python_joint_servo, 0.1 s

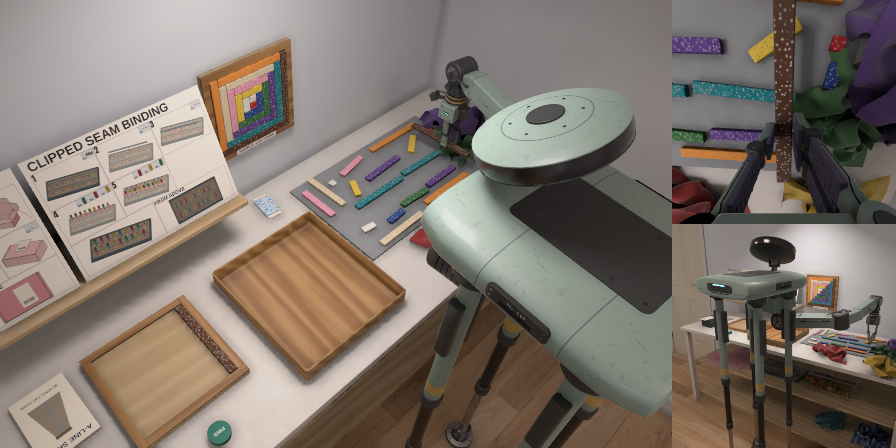R joints 84 96 -82 77 -87 99 -16, 651 -425 97, 1 -1 -100, 17 -99 1, 21. Torso joints 602. Base. Camera -213 710 1203, 52 -42 -74, -61 -79 2
arm.servo_j([1.460, 1.673, -1.428, 1.345, -1.511, 1.725, -0.272])
arm.gripper.move(0.021)
torso.move(0.602)
base.move(0.000, 0.000, 0.000)

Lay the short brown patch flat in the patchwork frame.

arm.servo_j([1.499, 1.707, -1.402, 1.509, -1.440, 1.745, -0.216])
arm.gripper.move(0.011)
